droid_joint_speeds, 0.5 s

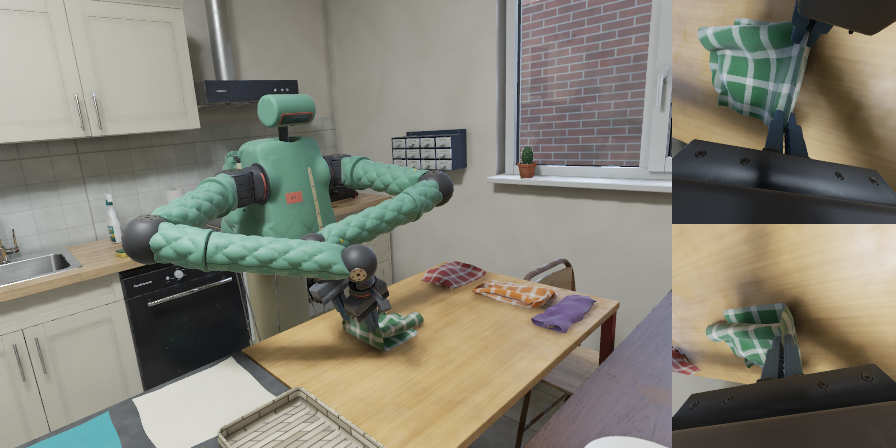R joints 86 52 -97 101 -75 74 44, 751 -229 198, -18 31 -93, 0 -95 -31, 4. L joints 87 0 -99 95 77 -100 94, 648 -230 199, 17 31 -93, 0 -95 -31, 5. Torso joints 697. Base. Camera 1498 -898 707, -77 60 -23, 63 78 -8

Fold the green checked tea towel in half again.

[-0.08, 0.12, 0.04, -0.04, 0.08, -0.06, -0.20, 0.95, -0.01, -0.19, -0.06, -0.23, 0.02, -0.06, -0.04, 0.94, -0.009, 0.000, 0.000, 0.000]
